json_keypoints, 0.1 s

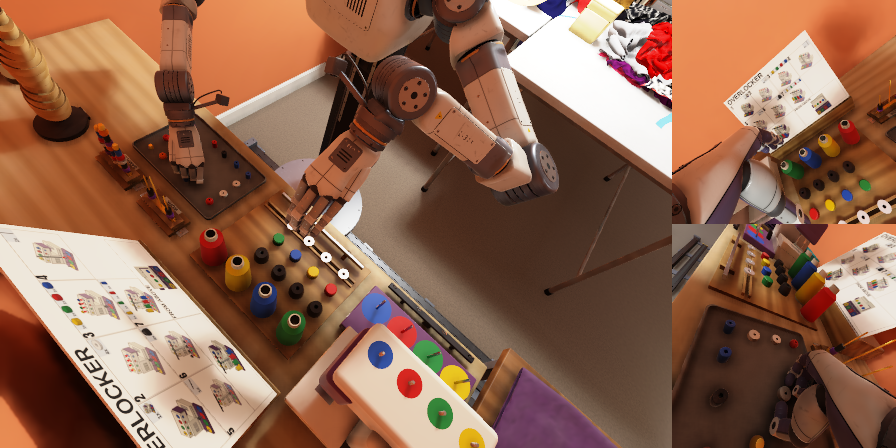R 498 -80 760, 0 0 -100, 51 86 0, 12, tips 17 27 106, 17 66 107, 6 43 75, -10 40 66, -22 39 60. L 500 290 1073, 0 0 -100, -100 0 0, 96, tips 15 12 123, 21 -106 124, 4 -106 125, -13 -107 122, -28 -104 102. Base. Camera 790 448 1550, -50 -19 -85, -65 73 22
{"right": {"points": [497.1, -80.7, 879.6, 489.5, -94.5, 759.6, 505.9, -66.5, 759.7], "thumb": [16.8, 27.5, 106.4], "index": [17.5, 66.3, 107.4], "middle": [6.1, 43.4, 74.5], "ring": [-10.0, 40.2, 66.3], "little": [-21.6, 39.1, 60.0]}, "left": {"points": [500.4, 290.5, 1193.5, 442.3, 290.4, 1073.5, 558.3, 290.5, 1073.5], "thumb": [15.0, 12.0, 123.1], "index": [21.1, -105.7, 124.2], "middle": [4.0, -106.2, 125.3], "ring": [-12.6, -106.9, 121.5], "little": [-28.2, -104.4, 102.2]}, "base": [0.0, 0.0, 0.000]}

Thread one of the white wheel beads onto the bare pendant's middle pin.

{"right": {"points": [496.9, -80.7, 878.6, 490.5, -92.3, 758.5, 504.0, -69.3, 758.6], "thumb": [17.6, 31.5, 106.3], "index": [17.5, 62.3, 107.4], "middle": [6.1, 43.5, 74.7], "ring": [-10.1, 40.9, 65.9], "little": [-21.4, 39.2, 60.1]}, "left": {"points": [500.5, 290.4, 1193.6, 442.4, 290.3, 1073.6, 558.4, 290.4, 1073.5]}}
